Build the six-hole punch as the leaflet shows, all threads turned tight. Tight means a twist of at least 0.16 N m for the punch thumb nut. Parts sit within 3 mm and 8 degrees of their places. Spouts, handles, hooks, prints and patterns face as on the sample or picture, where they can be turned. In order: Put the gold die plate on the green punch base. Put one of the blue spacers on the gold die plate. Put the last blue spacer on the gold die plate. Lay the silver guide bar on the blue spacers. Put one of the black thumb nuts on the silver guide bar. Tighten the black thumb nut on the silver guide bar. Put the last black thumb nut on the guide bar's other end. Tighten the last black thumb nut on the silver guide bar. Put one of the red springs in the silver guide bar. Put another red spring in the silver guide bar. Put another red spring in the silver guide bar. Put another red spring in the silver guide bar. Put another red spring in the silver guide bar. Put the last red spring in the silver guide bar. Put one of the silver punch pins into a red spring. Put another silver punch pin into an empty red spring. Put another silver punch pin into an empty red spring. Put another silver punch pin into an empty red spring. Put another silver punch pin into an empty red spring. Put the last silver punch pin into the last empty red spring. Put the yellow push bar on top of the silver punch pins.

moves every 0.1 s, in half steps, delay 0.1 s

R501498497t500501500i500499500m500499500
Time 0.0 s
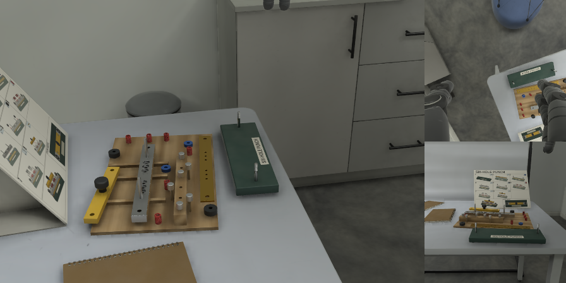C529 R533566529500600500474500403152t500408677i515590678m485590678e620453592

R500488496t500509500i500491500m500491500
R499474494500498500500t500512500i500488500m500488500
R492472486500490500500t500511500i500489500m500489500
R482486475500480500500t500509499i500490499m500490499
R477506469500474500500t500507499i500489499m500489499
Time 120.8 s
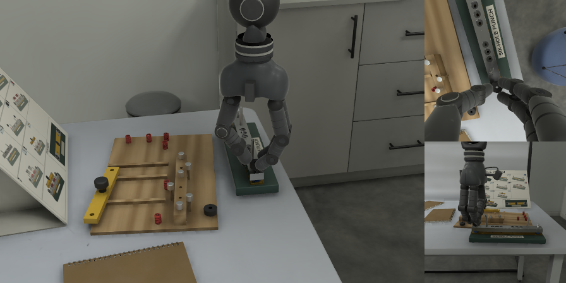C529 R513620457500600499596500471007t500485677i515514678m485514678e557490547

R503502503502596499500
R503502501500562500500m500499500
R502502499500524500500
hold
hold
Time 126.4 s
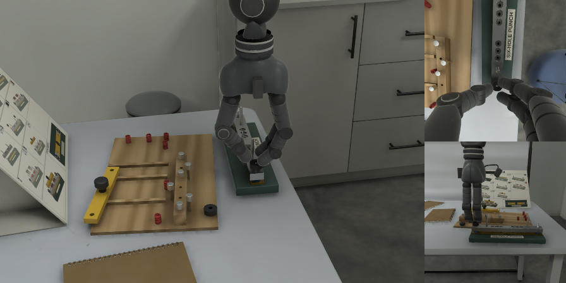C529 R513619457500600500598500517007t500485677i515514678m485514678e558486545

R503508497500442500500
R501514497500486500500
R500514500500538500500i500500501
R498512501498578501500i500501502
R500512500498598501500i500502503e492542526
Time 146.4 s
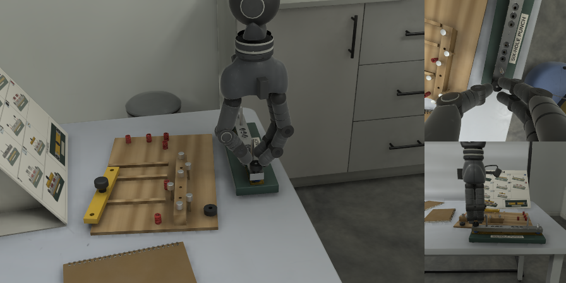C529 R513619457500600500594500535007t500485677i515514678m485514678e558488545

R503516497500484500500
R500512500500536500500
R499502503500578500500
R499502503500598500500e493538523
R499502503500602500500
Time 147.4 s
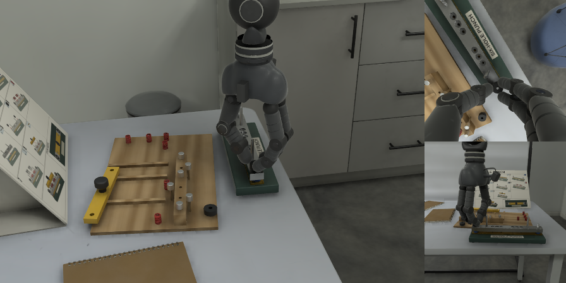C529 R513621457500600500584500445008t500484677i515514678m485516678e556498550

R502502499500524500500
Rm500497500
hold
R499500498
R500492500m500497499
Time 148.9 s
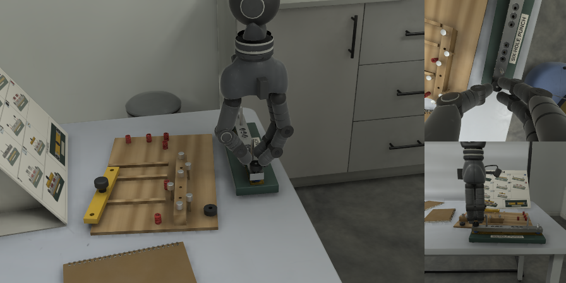C529 R513619457500600500593500536007t500484677i515514678m485514678e558487545

R501516497500486500500
R500512500500538500500
R498502501500578500500
R501504502500598500500i500500501e493540523
R501502502500602500500
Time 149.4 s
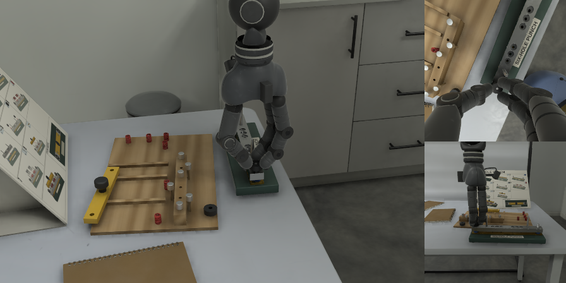C529 R513621457500600500594500534007t500485677i515514677m485515678e557489546

R501502502500602500500
R501502502500602500500i500501501m500498500e495536518
R503502501500604500500i500501501
R502500499503596501500
R502492499503562501500m500497499e499504503
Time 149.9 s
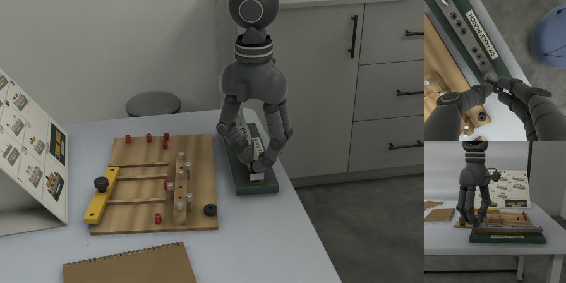C529 R513621457500600499584500445007t500485677i515513678m485515679e556498551

R501484497500518500500i500502501e505478496
R498486496500464500500i500501500e507468490
R500492496500422500500m500499500e505472487
R500496496500404500500i500499499m500501500e505474487
R500496496500402500500
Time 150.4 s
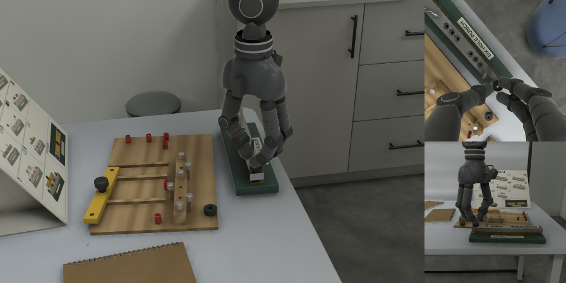C529 R513619457500600500585500447007t500485677i515515679m485513678e557493549

R500498496500402500500e504472485
R502498495498400501500
R502498495498400501500e507470481
R504500494500406500500
R502506495501440502500
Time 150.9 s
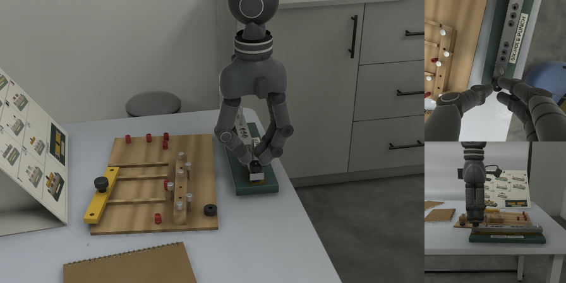C529 R513619457500600500594500535007t500485677i515514678m485514678e558485544

R501514497500484500500
R501514502500538500500
R499504503500580500500
R499502503500598500500i500501501e491540524
R499502503500600500500m500500501
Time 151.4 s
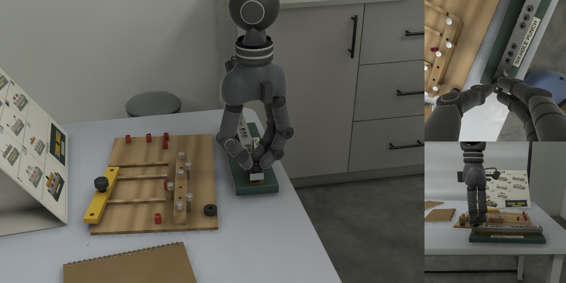C529 R513621457500600500594500533007t500484677i515513677m485514678e558487544

R501502502501598502500e492536517
R503502501503594501500e496516506
R503502501502592499500m500498500e496516506
R503502501500596500500i500502501e496528515
R501502502500572500500
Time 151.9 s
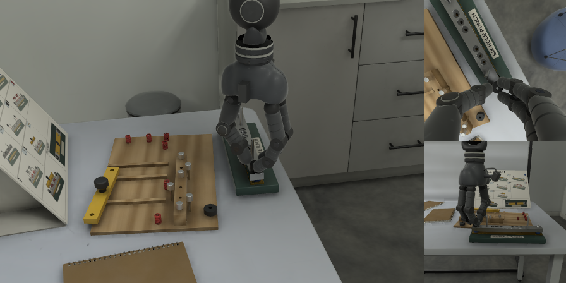C529 R513621457500600500586500450007t500484677i515513678m485515679e557493548

R502502499500534500500m500497500
R501502497m500496499
Ri500503501
R501498497500500500500
Rm500495498
Ri500503501
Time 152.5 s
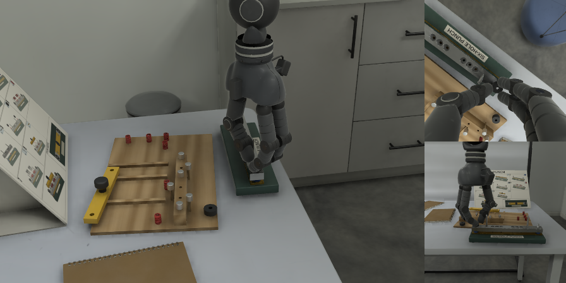C529 R513621458500600499566499425008t500484677i515514678m485515679e557495550

hold
hold
R501498497
hold
Rt500501499
Rt500501500
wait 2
Rm500499500
Ri500501501
Rt500495500i500506501m500505500
R502502499t500490500i500510501m500509500
R502504499503498501500i500511500m500511500
Rt500495499i500507499m500510500
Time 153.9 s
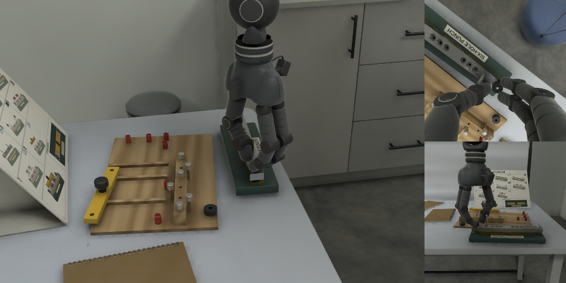C529 R513621458500600499566500425018t500479677i515521679m485517677e557496550

R501498497500496500500t500499500i500500499m500507500
R499498498500494500500t500501500m500501501
R501498497500486500500i500497500m500498501
R501498497500454500500
R501498497500420500500e504478489
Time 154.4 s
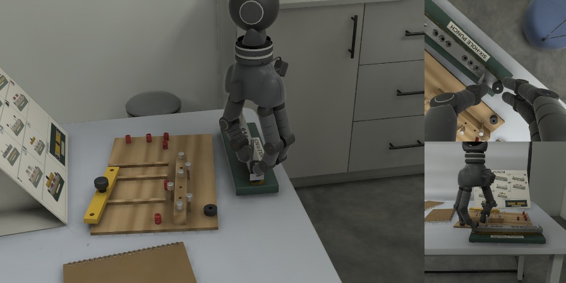C529 R513622458500600500574500432024t500476677i515523678m485524678e556495549

R503498497500406500500
R502498495500402500500e505470482
R501500497498402501500
R501498497498402501500e505470482
R503498497501404502500
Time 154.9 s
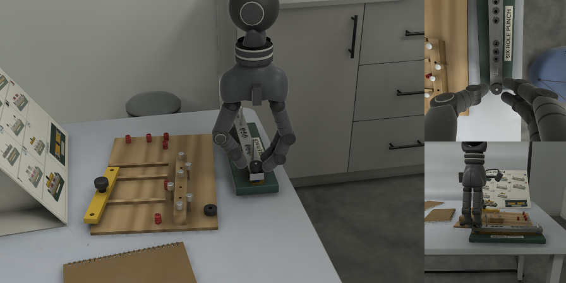C529 R513622457500600500599500513023t500477677i515522678m485522678e558488545

R501498493501412502500
R500500496500446500500
hold
hold
R501498497
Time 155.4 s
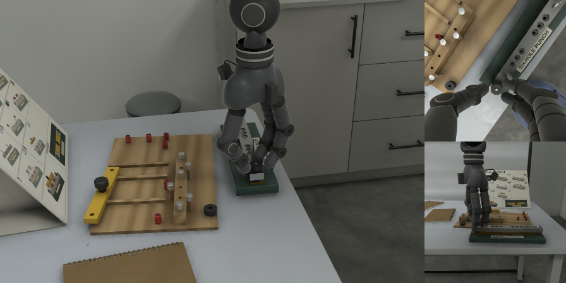C529 R513622457500600500581500559023t500477677i515522678m485522678e558482541

hold
hold
R503498497t500505500i500495500m500494500
R503498497500502500500
R503498497500506500500t500505500i500495500m500494500
R501498497500510500500t500505500i500495500m500494500
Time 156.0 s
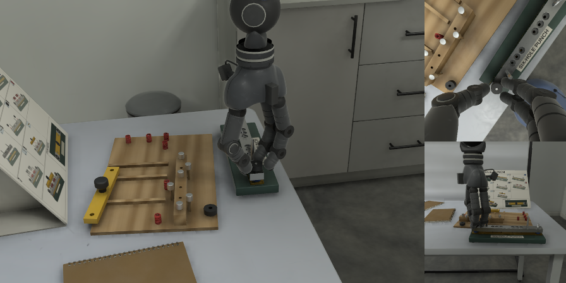C529 R513622456500600500581500559016t500480677i515519678m485519679e558483541

R501498497500516500500t500500499i500499500m500494500
R500498500500522500500m500494500e500506504
R500498500500528500500t500506498i500495498m500495498
R499498498501534502500t500518494i500487495m500489495
R499498498501536502500t500526489i500480492m500481491
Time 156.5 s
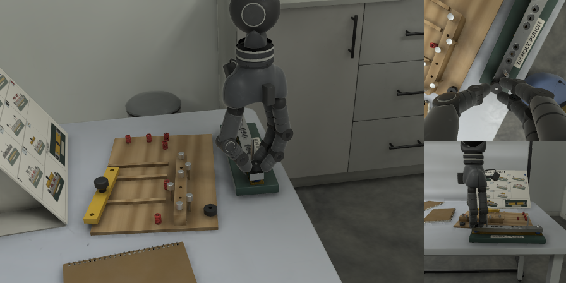C529 R513622457500600500590500544012t500481676i515517678m485514679e558484542

R500498500500538500500t500521491i500484494m500483492
R502498499500538500500t500522490i500482493m500481491
R502500499500536500500t500521490
R502500499500536500500t500524488i500481492m500479490
R502500499500538500500t500525487i500480491m500478489
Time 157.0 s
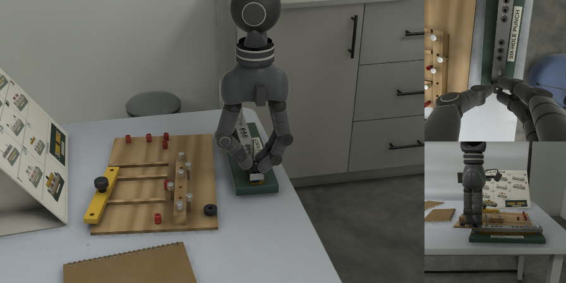C529 R513622457499600500599501512006t500485676i515515678m485513678e558488545

R502500499502536499500t500526486i500479490m500477488e496510500
R502500499502536499500
R502500499500536500500m500477489
R502500499500538500500t500525487
R500504500499538498500t500517492i500483493m500482492
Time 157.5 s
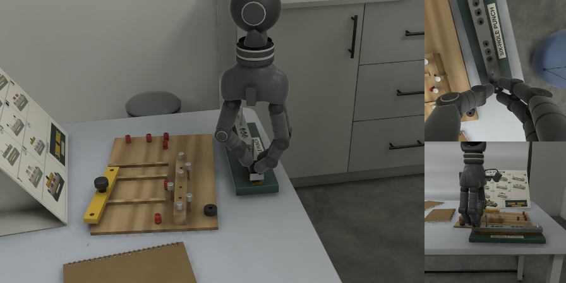C529 R513622457499600500598501478000t500492672i515512677m485511677e557490547

R500506500499534498500
R502506499500522500500t500518491i500482492m500481491
R502506499
Rt500518490i500481491
hold
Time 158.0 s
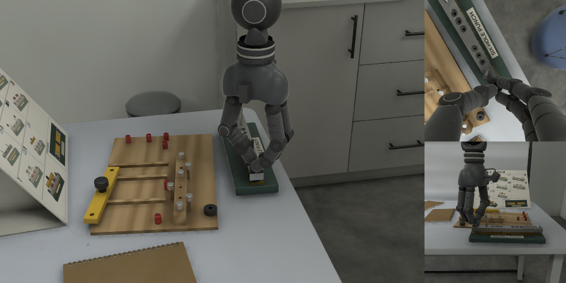C529 R513621457499600500590501456000t500492673i515512677m485511677e557493548

R502506499501502497500
R502506499501516497500
R502506499500530500500e497512503
R502506499500538500500
R502506499500540500500
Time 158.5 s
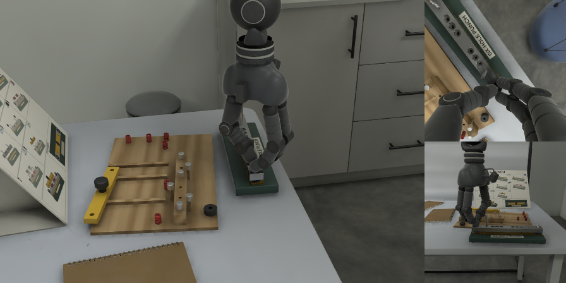C529 R513621457499600500582501443000t500492673i515512677m485511677e557493548

R502506499500540500500
R502506499500536500500
R502506499502522499500
hold
R501506497499502498500
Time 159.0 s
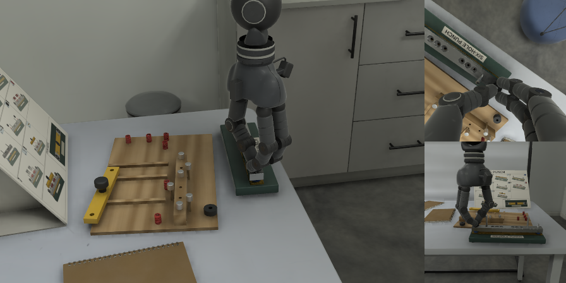C529 R513621457499600500563501423000t500492673i515512677m485511677e556496550

hold
R502506499500500500500
hold
R501498497
hold
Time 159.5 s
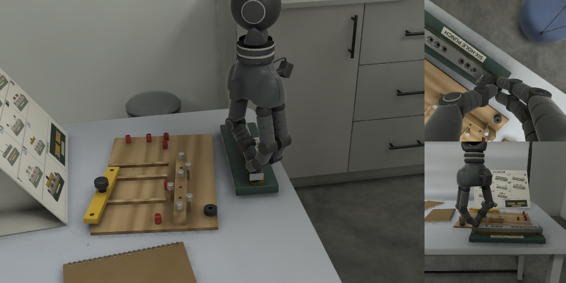C529 R513621457499600500563500422000t500492673i515512677m485511677e556497550

hold
hold
R501502497500498500500
R502506499t500513493i500486493m500486493
R502506499500496500500t500499500i500498498m500498498
Rt500487503i500508500m500509500
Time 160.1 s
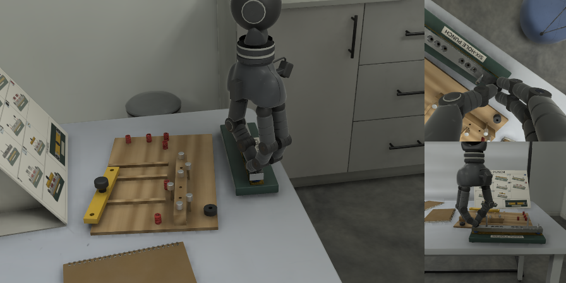C529 R513621457499600500564500423000t500492673i515512677m485511677e556497550

R502506499500494500500t500484504i500510501m500512501
R501506497500486500500t500481505i500511502m500513502
R501504497500456500500t500480506i500506501m500507501
R500502496500420500500t500489503m500502500e502480486
R503496497500402500500t500500501i500499500
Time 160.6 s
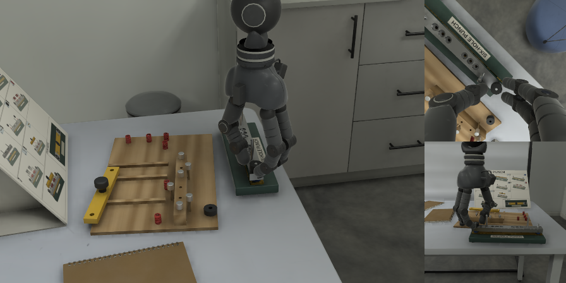C529 R513623457499600500580500440027t500473677i515523678m485523678e556496549

R503496497500400500500t500505499i500499500m500499500
R501496497500402500500e504468480
R500498496500400500500
R502496495500400500500
R502498495500408500500e506470480
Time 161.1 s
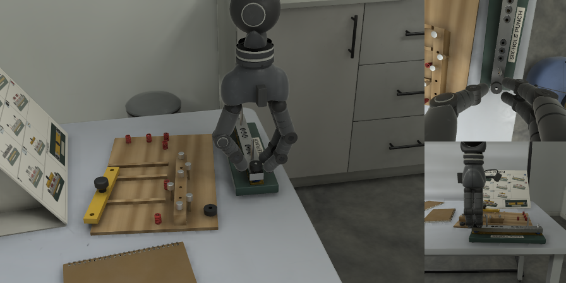C529 R513622456500600500596500528023t500476677i515522678m485522678e557487544

R501496497500442500500
R500496496500478500500
hold
hold
hold
R502498499501502502500t500504500i500496500m500496500
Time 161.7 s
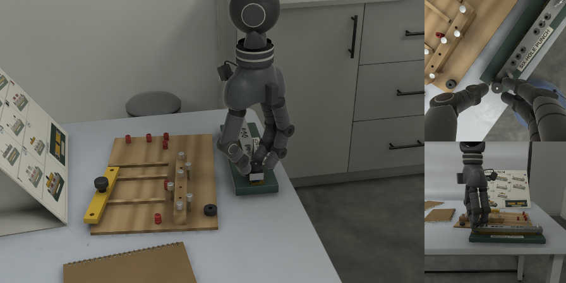C529 R513622456500600500580500560023t500476677i515522678m485522678e558482541

R503498501501504502500t500505500
R500498500500508500500t500505500i500496500m500495500
R500498500500512500500t500505500i500495500m500495500
R502498499500516500500t500505500m500495500
R502498499500520500500t500500499i500495500m500495500
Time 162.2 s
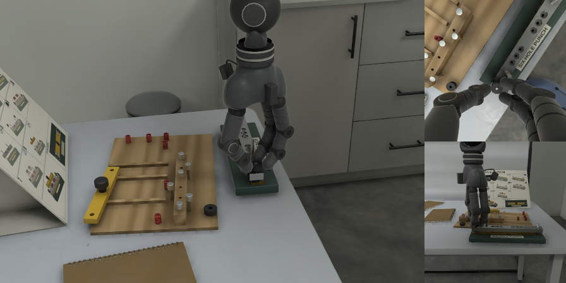C529 R513622456500600500583500555013t500481677i515518678m485517678e558483541

R500500500500526500500t500502499i500499500m500499500
R499500498500532500500t500513495i500492497m500492497
R499498498500536500500t500524490i500485493m500484493
R502498499500538500500t500530485i500478490m500478489
R502500499500536500500
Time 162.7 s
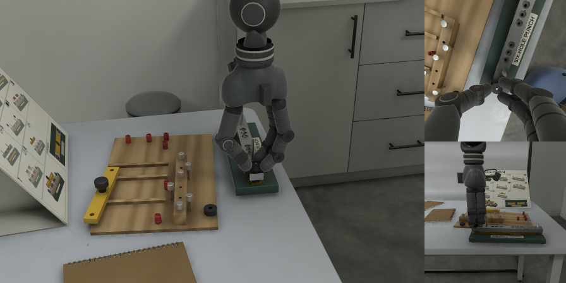C529 R513622457500600500595500532009t500484676i515515678m485514678e558486544

R504500498500536500500t500526487i500480491m500482492
R502504499500536500500t500515493i500484493m500485494
R502504499502536499500t500516492i500483492m500484493e495514502
R502504499502536499500
R502506499500536500500t500517491i500482492m500483492
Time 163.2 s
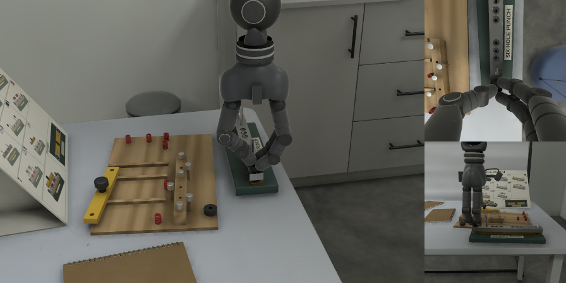C529 R513621457499600500600501500000t500492673i515513677m485511677e557489546

R502506499500536500500
R502506499500534500500t500518490i500481491m500482492
R502506499501522497500
Rt500519489m500482491
R502506499500502500500
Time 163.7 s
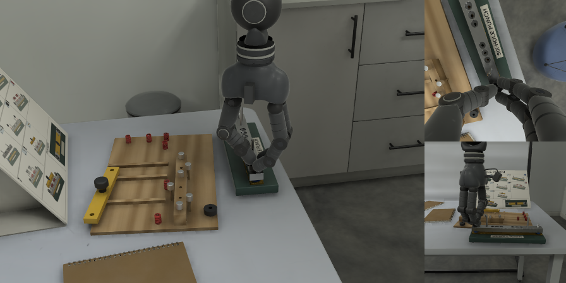C529 R513621457499600500596501472000t500492673i515513677m485511677e557492547

hold
hold
R502504499t500519490
R502502499502498499500t500511494i500487494m500489494
R502500499500496500500t500496501i500500499m500501499
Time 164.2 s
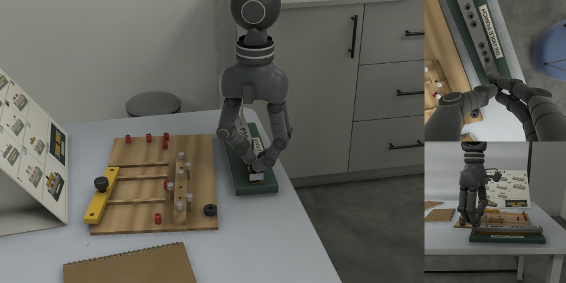C529 R513621457499600500596501471000t500492673i515513677m485511677e557492548

R502498499500490500500t500486504i500508501m500510501
R501498497500460500500t500483504i500510501m500512502e502484490
R500500496500428500500t500482504i500511501m500512502
R502500495500412500500t500489502i500505501m500505501
R503498497500414500500t500498500i500501500e505474482
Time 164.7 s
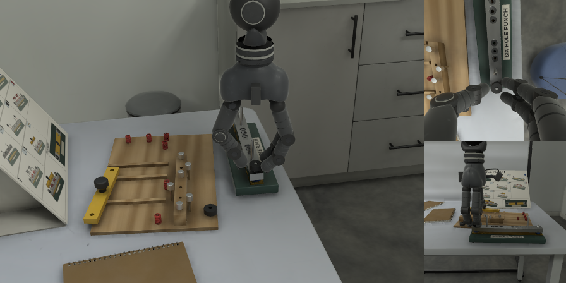C529 R513622457500600500600501508024t500476677i515522678m485522678e557489546

R501498497500446500500t500502500m500499500
R500500496502478499500
R498502496505496491500t500502500
R498504496508500483500
R498502496507502486500
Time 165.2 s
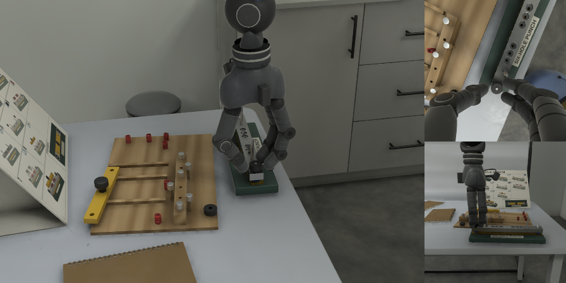C529 R513622457504600502591496540023t500476677i515522678m485522678e557485541

hold
R502498499
R504498498500500500500
Rt500504500i500496500m500496500
Rt500505500i500495500m500495500
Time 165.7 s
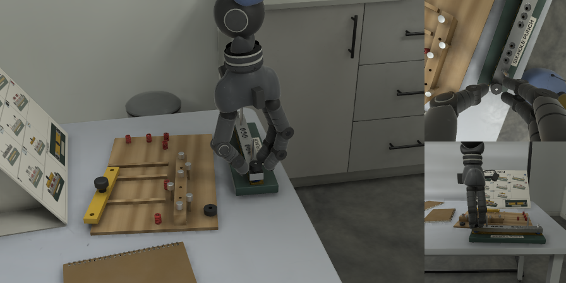C529 R513623456509600504591491539023t500476677i515522678m485522678e556486537

Rt500505500m500495500
Rt500505500i500495500m500495500
Rt500505500i500495500m500495500
Rt500500499i500499500m500495500
Rt500502499i500499499m500499499
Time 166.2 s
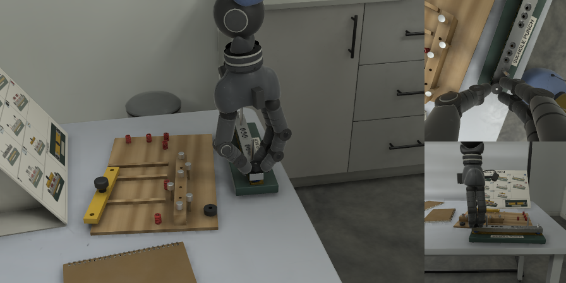C529 R513623456509600504591491539012t500482677i515517679m485515679e556486537

Rt500513495i500491496m500492496
Rt500523490i500483493m500485493
Rt500523490m500485494
Rt500522489i500482493m500484493
R502498499500506500500t500525488i500480492m500482493
R503498501500512500500t500527485i500478490m500480491
R503498501500516500500t500529485i500478490m500479491
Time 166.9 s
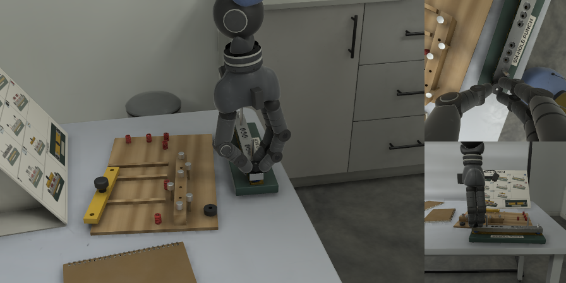C529 R513623456509600504593491536007t500484676i515515677m485513677e556486537

R503498501500520500500m500479490
R501498502500524500500
R501498502500526500500
R501498502500526500500
R501498502502526499500
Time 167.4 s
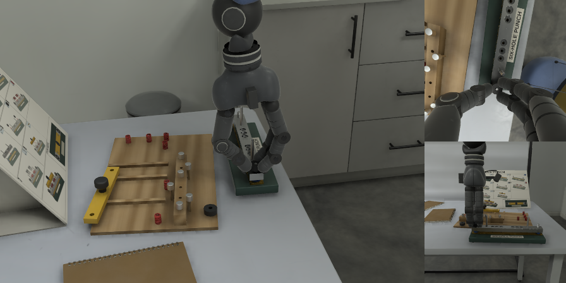C529 R513623457509600501598491518007t500484676i515514677m485513677e555489541

R503498501502522499500
R503498501500516500500
R503498501500512500500
R503498501501510502500
R503500501501510502500
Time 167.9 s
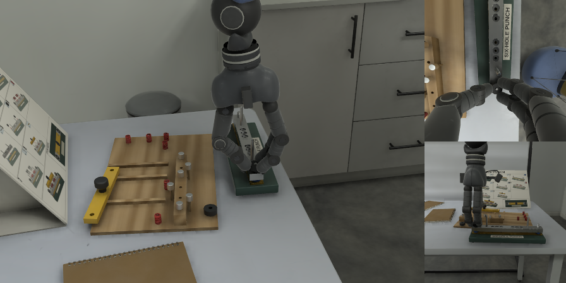C529 R513623457510600500599490503007t500484676i515513677m485513677e555491543

R503498501500510500500
R501498502500510500500
R501500502502512499500
R503498501502512499500
R503498501500510500500e500502500
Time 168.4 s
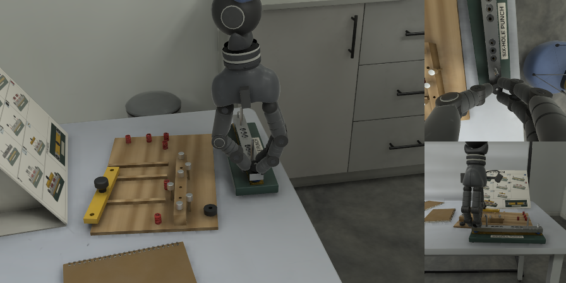C529 R513623457510600499599490495007t500484676i515513677m485514677e555492544

R503500501500510500500
R503498501500512500500
R503498501500512500500i500481492
R503500501500510500500
R503500501500510500500
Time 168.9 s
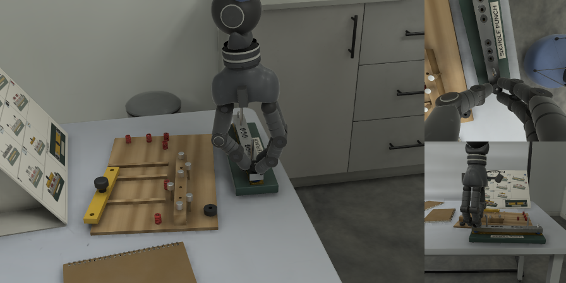C529 R513623457510600498599490487007t500484676i515513677m485514677e556493545

R503498501502510499500
R503498501502510499500
R503500501501512502500
R503500501501518502500
R503500501500526500500
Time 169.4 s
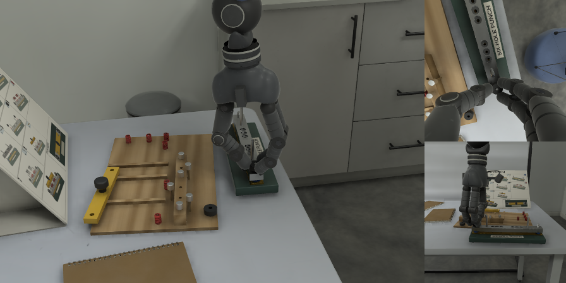C529 R513623457509600497597491478007t500484676i515513677m485514677e556494547

R501500502500530500500
R503500503500528500500
R503500501502518499500
hold
R501498497500500500500
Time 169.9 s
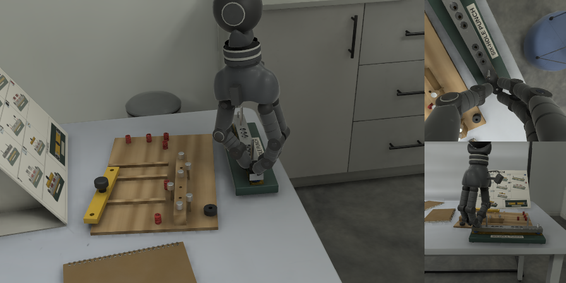C529 R513623457509600496591490460007t500484676i515513677m485514678e556497550

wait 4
Rt500527486i500482492
Rt500514494i500491497m500489496
Rt500499500i500500501m500500501
Rt500498500i500502500m500501500
Rt500497500i500503500m500502500
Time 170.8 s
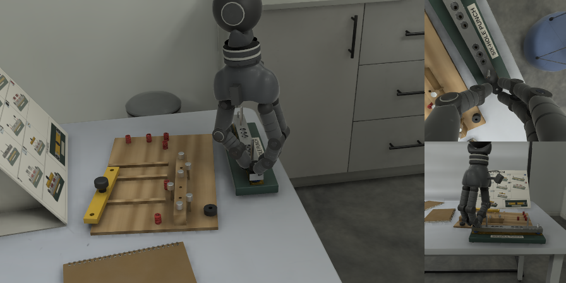C529 R513623457509599495592490461010t500483676i515514678m485516679e556497550

R501498497t500497499i500504499m500503499
Rt500495500i500507500m500505499
Ri500507500m500506499
Ri500506501m500504500
Ri500502501
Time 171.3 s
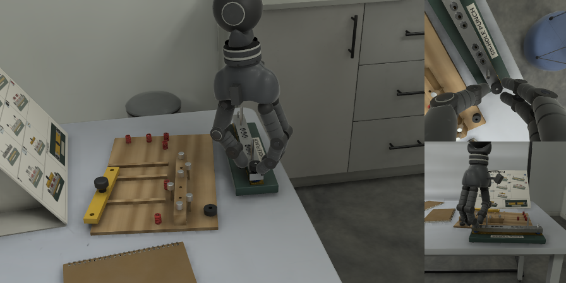C529 R513623457509600495591490460022t500477676i515521677m485521677e556497550

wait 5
R501488497
R499476498
R498464495500496500500
R493456490501490502500
R489458485501480502500
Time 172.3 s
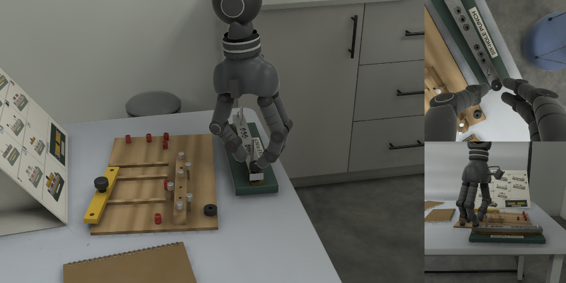C529 R512619457509600495592490461023t500477676i515522678m485523678e557494550

R487470482501470502500
R484484479499466503500
R481490478499464503500e494480463
R481494478500462504500
R480498476500462504500
